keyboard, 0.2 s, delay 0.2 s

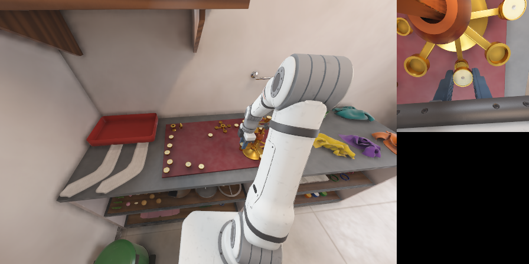R 258 593 497, 0 100 0, 7 0 -100, 30. Base. Camera 691, 0 70 71, 100 0 0

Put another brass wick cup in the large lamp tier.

> x30
